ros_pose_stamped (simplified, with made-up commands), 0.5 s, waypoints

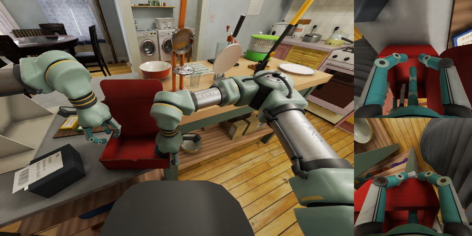R 351 26 862, 0 0 -100, -86 51 0, 26, tips 0 -21 146, 18 11 147, -18 11 147. L 392 257 939, 3 -3 -100, 86 51 1, 28, tips 0 22 147, 19 -11 147, -18 -11 147. Base. Head 0 42. Camera 109 1 1285, 74 0 -67, 0 -100 0
right_pose: {position: {x: 0.3507, y: 0.0256, z: 0.8615}, orientation: {x: -0.493, y: 0.870, z: 0.002, w: 0.001}}
right_gripper: {position: 0.0260}
right_thumb: {thumb_x: 0.0000, thumb_y: -0.0208, thumb_z: 0.1463}
right_index: {index_x: 0.0182, index_y: 0.0106, index_z: 0.1465}
right_middle: {middle_x: -0.0183, middle_y: 0.0106, middle_z: 0.1471}
left_pose: {position: {x: 0.3924, y: 0.2567, z: 0.9386}, orientation: {x: 0.494, y: 0.869, z: -0.005, w: 0.019}}
left_gripper: {position: 0.0276}
left_thumb: {thumb_x: 0.0000, thumb_y: 0.0222, thumb_z: 0.1472}
left_index: {index_x: 0.0189, index_y: -0.0111, index_z: 0.1466}
left_middle: {middle_x: -0.0184, middle_y: -0.0107, middle_z: 0.1468}
base: {forward: 0.0000, left: 0.0000, turn_left: 0.000}
head: {pan: 0.000, tilt: 0.734}

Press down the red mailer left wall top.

right_pose: {position: {x: 0.3507, y: 0.0271, z: 0.8662}, orientation: {x: -0.505, y: 0.863, z: 0.001, w: 0.000}}
right_gripper: {position: 0.0262}
right_thumb: {thumb_x: 0.0000, thumb_y: -0.0215, thumb_z: 0.1458}
right_index: {index_x: 0.0190, index_y: 0.0110, index_z: 0.1466}
right_middle: {middle_x: -0.0182, middle_y: 0.0105, middle_z: 0.1471}
left_pose: {position: {x: 0.4052, y: 0.2641, z: 0.8869}, orientation: {x: 0.494, y: 0.869, z: -0.011, w: 0.035}}
left_gripper: {position: 0.0275}
left_thumb: {thumb_x: 0.0000, thumb_y: 0.0213, thumb_z: 0.1468}
left_index: {index_x: 0.0190, index_y: -0.0114, index_z: 0.1471}
left_middle: {middle_x: -0.0187, middle_y: -0.0108, middle_z: 0.1470}
base: {forward: -0.0002, left: 0.0001, turn_left: 0.000}
